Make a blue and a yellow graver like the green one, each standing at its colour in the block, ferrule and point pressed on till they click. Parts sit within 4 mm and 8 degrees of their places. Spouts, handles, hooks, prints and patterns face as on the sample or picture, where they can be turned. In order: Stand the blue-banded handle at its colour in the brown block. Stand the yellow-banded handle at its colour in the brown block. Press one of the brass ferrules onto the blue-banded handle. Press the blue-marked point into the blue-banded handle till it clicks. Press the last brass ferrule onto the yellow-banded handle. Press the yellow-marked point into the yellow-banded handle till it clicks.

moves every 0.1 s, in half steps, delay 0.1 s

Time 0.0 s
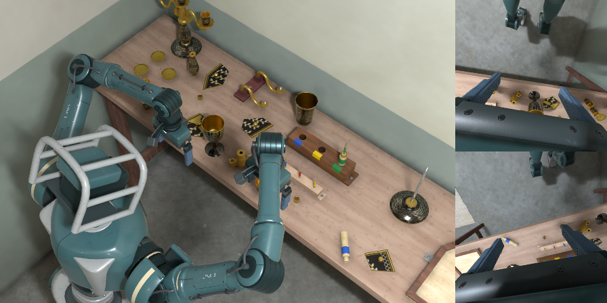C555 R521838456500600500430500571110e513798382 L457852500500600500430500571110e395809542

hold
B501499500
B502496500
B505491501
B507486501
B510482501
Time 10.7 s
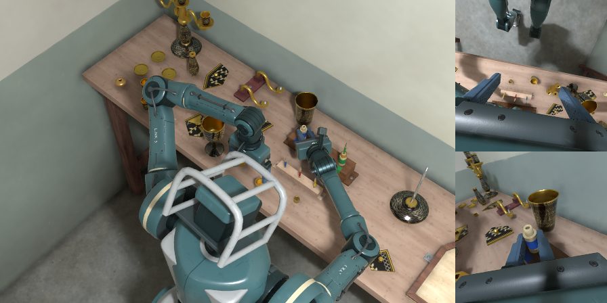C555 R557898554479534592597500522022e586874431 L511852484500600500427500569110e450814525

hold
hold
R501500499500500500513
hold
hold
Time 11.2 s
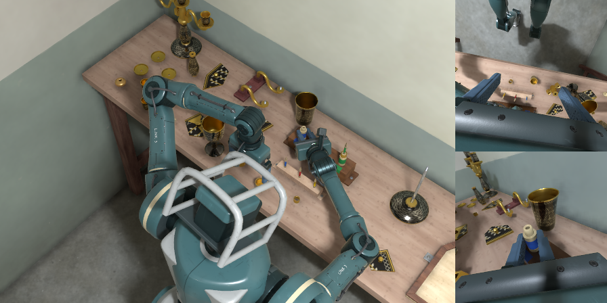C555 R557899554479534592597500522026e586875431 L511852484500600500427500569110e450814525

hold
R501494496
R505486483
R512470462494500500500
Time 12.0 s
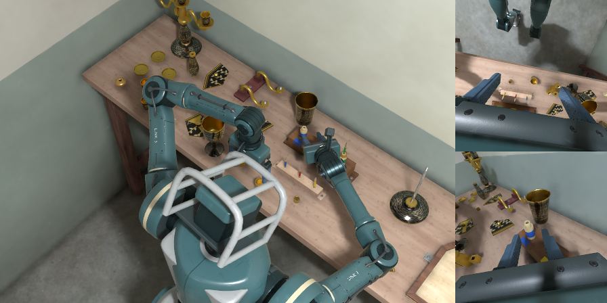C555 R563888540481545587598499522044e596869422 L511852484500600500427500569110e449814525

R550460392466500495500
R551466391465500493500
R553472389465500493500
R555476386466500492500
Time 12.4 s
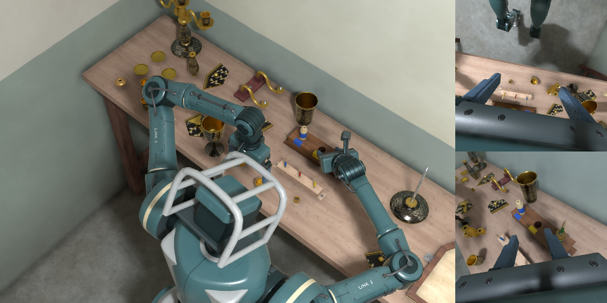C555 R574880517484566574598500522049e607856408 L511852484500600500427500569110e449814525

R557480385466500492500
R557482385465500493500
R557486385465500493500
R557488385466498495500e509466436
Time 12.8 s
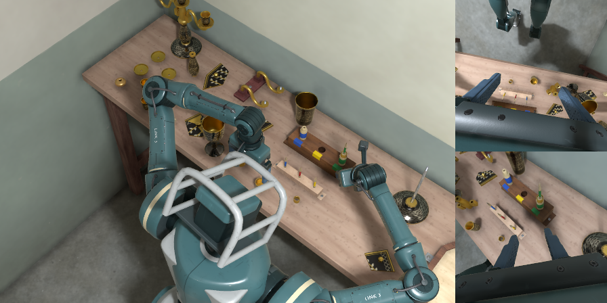C555 R586876494488582556598499522049e612848394 L511852484500600500427500569110e449814525

R558488383466498495500
R558490381465500493500
R558492381465500493500
R560494382465500493500
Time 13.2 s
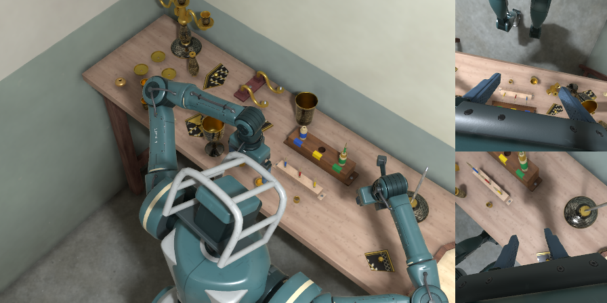C555 R598874469492593535598500522049e614842380 L511852484500600500427500569110e450814525

R560496382466500492500
R557496385466500492500
R554498388467500493500
R544498406473500496500
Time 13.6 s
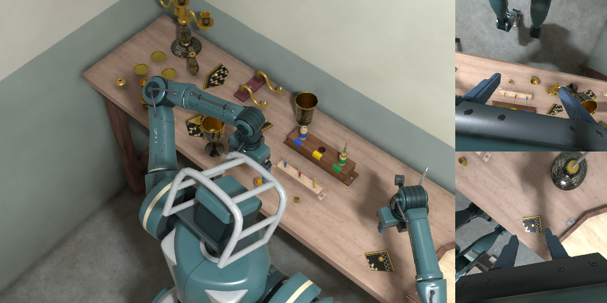C555 R610873445498599512597499522049e613841368 L511852484500600500427500569110e450814525

R532500433480500497500e494492472
R518502464487500499500
R508502486
hold
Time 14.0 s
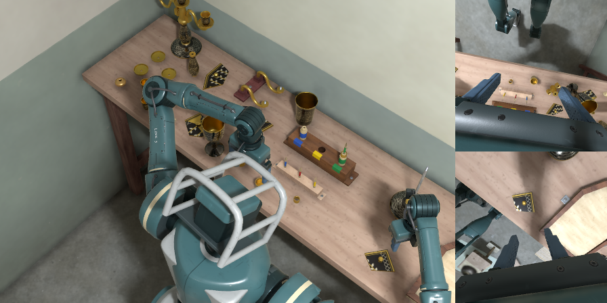C555 R616873433500600501597500522049e612840361 L511852484500600500427500569110e450814525

hold
hold
B501502500
B503507500
B505514500
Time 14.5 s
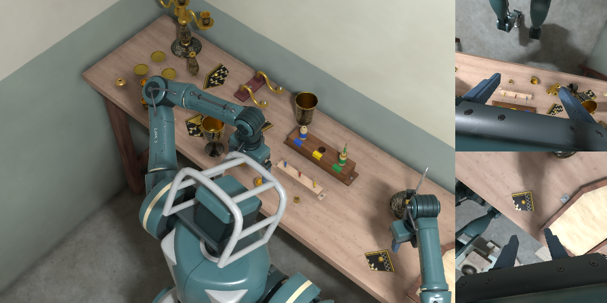C555 R616873433500600500597500522049e612840361 L511852484500600500427500569110e449814525

B508521500
B511527500
B513531500
B514534500
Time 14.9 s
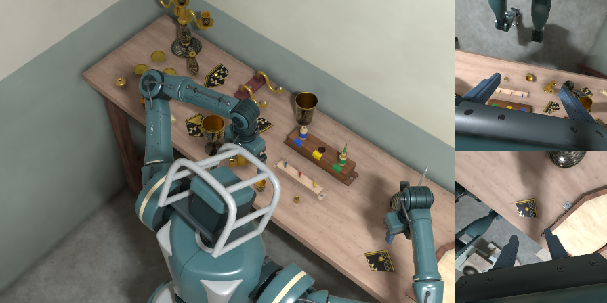C555 R612873441500600500597500522049e608840369 L507852492500600500427500569110e446814533

B515535500
B514534500
B513531500
B511527500
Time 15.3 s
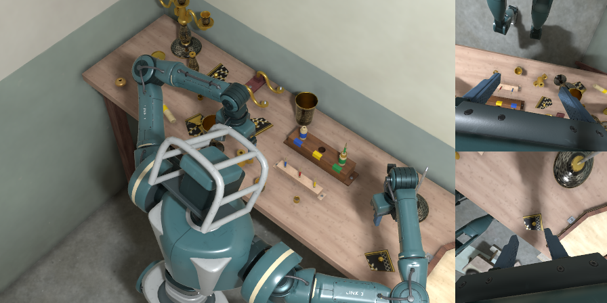C555 R606873456500600500597500522049e602840383 L501852506500600500427500569110e439814547

B509522500
B506515500
B504508500
hold
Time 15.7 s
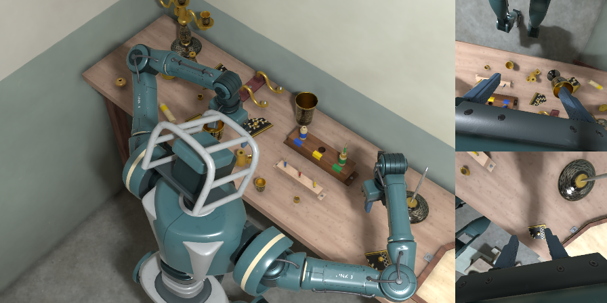C555 R602873465500600500597500522049e598840393 L496852516500600500427500569110e435814557

R501500499
hold
hold
hold
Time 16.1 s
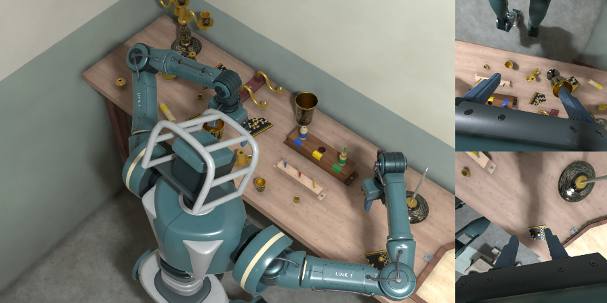C555 R602873465500600500597500522049e598840393 L496852516500600500427500569110e435814557

L493506510497506500460
L482516524496514499460
L465528547491528497460
L451538567487540496460
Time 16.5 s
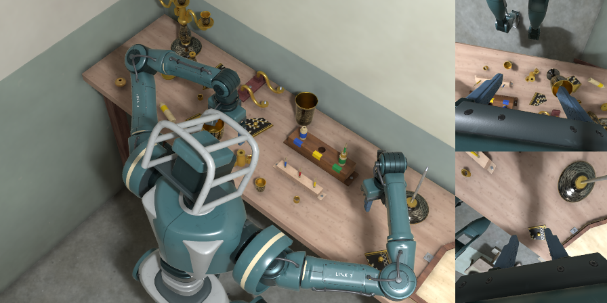C555 R602873465500600500597500522049e598840393 L495853518500600498431501572098e432816558

L443544578486548494460
L439548583487550493460
L437548584487552490460
L436548586487552490500
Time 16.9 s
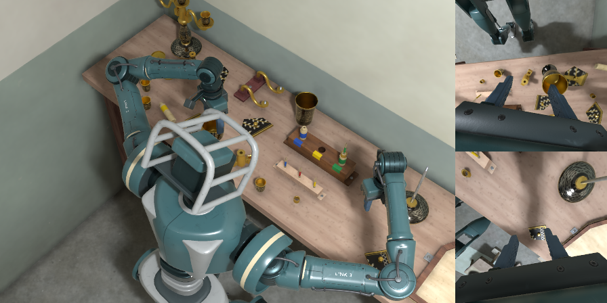C555 R602873466500600500597500522049e598840393 L484862534502599488457512590062e414832560

L436548586487552487500
L437548584487552487500
L437548584487552485500
L437550584489552483500
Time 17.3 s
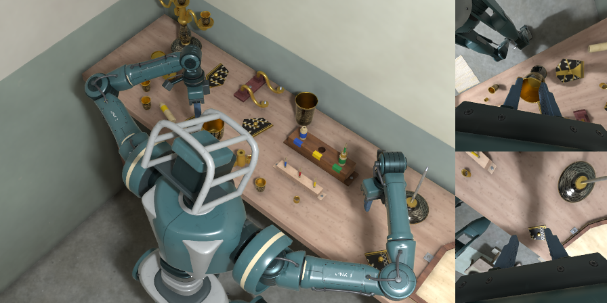C555 R602873466500600500597500522049e598840393 L470872552505597476494524597031e397843553

L439552583489552483500
L441552583488550480500
L441554583488550477500
L440556581488550477500
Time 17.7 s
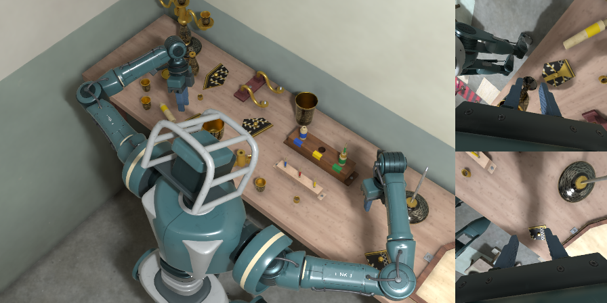C555 R602873466500600500597500522049e598840393 L458883569507593465532531589031e391847549

L443558578490548476500
Re499500499 L448560578491546475500e530502521
L451564573491544475500
L457560564491542475500
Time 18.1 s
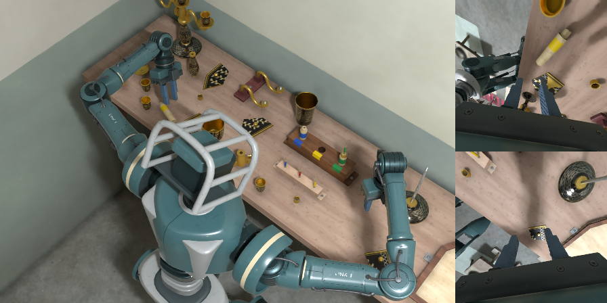C555 R602873466500600500597500522049e598840393 L445895586509588454565530570031e394848551

L469550546494532480500
L486534528498520487500
L496516513500510494500
L501506504
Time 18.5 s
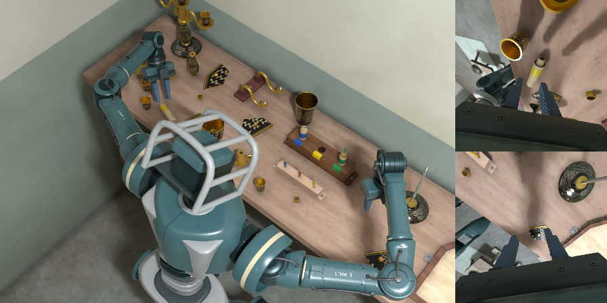C555 R602873466500600500597500522049e598840393 L438905596510584447583522552031e402850556

hold
hold
hold
hold
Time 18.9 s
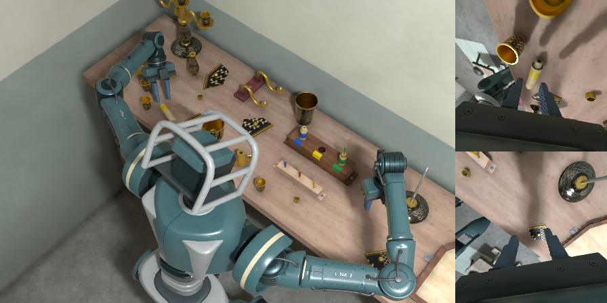C555 R602873466500600500597500522049e598840393 L438906596510584447584522550031e403851557

hold
L503498500
hold
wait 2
L500512500
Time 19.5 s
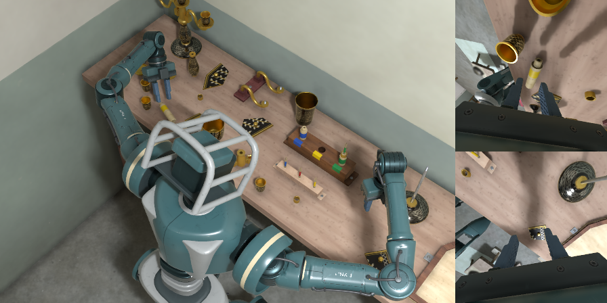C555 R602873466500600500597500522049e598840393 L438906596510584447584522550031e403850557

L500526500
L500538497
L500542494
L499534493
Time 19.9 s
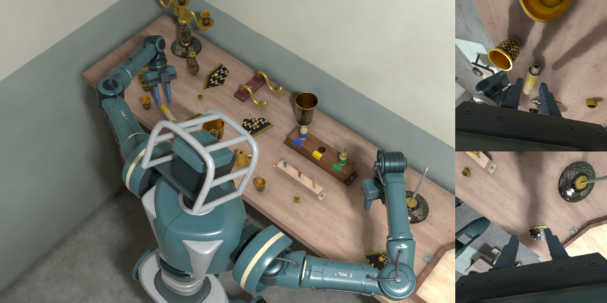C555 R602873466500600500597500522049e598840393 L438912596510584447584522550031e403852557

L497522494500500500469
L500510497
hold
L500500500
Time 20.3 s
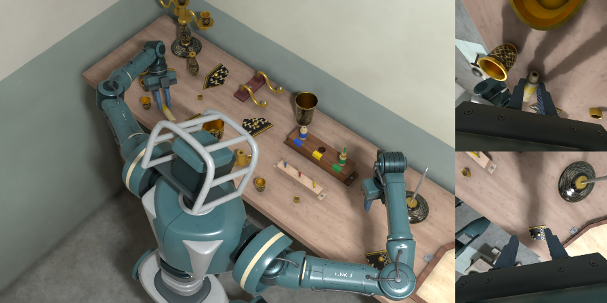C555 R602873466500600500597500522049e598840393 L438916595510584447584522550022e403853557

L500498500
L504484501501502499500
L514466500503506494500
L537442494508514480500
L564424487515522467500
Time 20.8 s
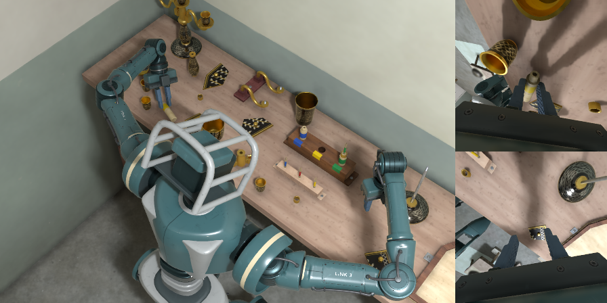C555 R602873466500600500597500522049e598840393 L440912595510585448585520549022e402852556

L585416485519528460500
L599418485521530459500
L609426486524530459500e503484503
L613434485526530459500e511486506
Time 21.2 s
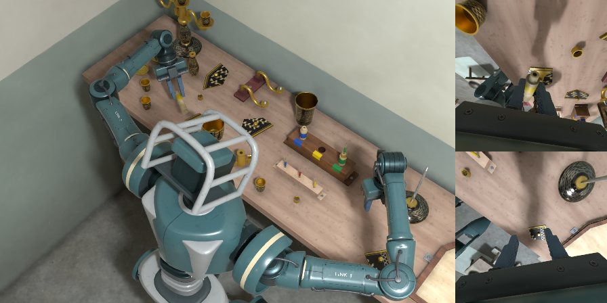C555 R602873466500600500597500522049e598840393 L456896592523587456594491533022e399849555

L614440483529530462500e517490508
L617444480531530463500e520494511
L620448478532530464500e527488512
L619454473534530466500e528490514
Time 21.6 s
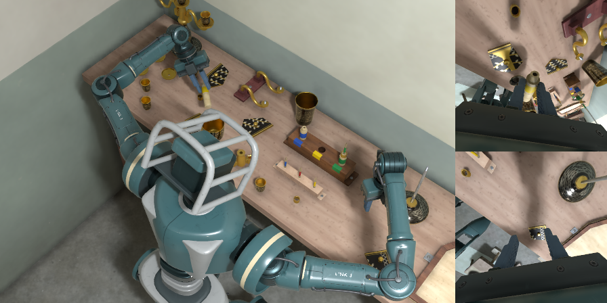C555 R602873466500600500597500522049e598839393 L480883588539586467592461506022e403847556

L618460468536528469500
L620462463539528468500
L618468456541528470500
L617474452541528473500
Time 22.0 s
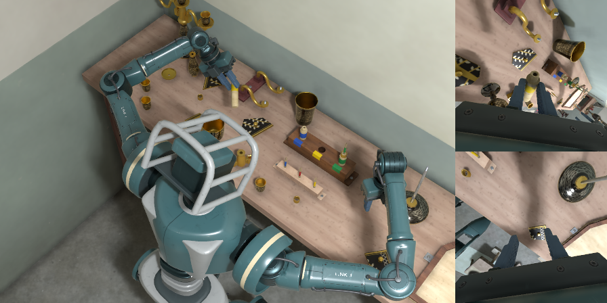C555 R602873466500600500597500522049e598840393 L505874581553582479578443475022e410845560

L614480447542526474500e547494515
L611484441544524476500e548492514
L608490435545524477500e557494514
L605498432546524478500e564494512
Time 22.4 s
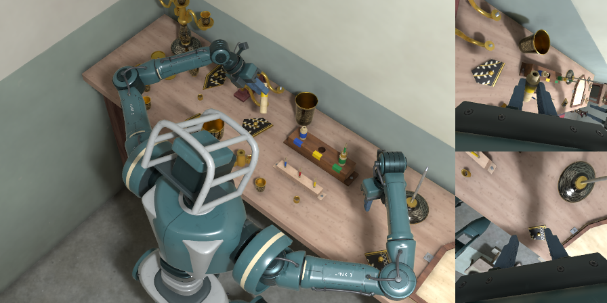C555 R602873466500600500597500522049e598839393 L529869570566575491559442443022e420844563

L604506428549522481500e571496511
L600514427551520483500
L597524427551518483500
L593538431551518485500
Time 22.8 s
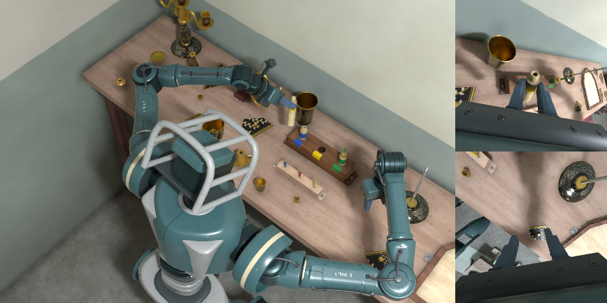C555 R602873466500600500597500522049e598839393 L551870554575566504540460417022e435844565

L586552438551516488500
L574562450549512490500
L552554467538508493500
L530540484524506496500
